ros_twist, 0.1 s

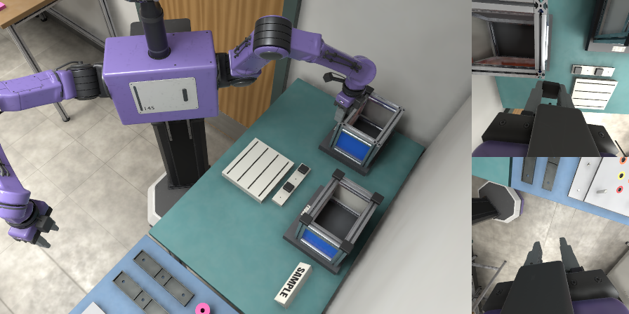R 531 -328 297, 0 0 -100, 95 -32 0, 38. L 190 586 249, 1 0 -100, 61 -79 0, 32. Base. Camera 937 111 1239, -53 8 -84, 13 99 1

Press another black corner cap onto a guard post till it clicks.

right_twist: {linear: {x: 0.000, y: 0.000, z: 0.000}, angular: {x: 0.00, y: 0.00, z: 0.00}}
right_gripper: {position: 0.038}
left_twist: {linear: {x: -0.009, y: 0.017, z: -0.055}, angular: {x: 0.00, y: 0.01, z: 0.10}}
left_gripper: {position: 0.022}
cmd_vel: {linear: {x: 0.000, y: 0.000}, angular: {z: 0.00}}
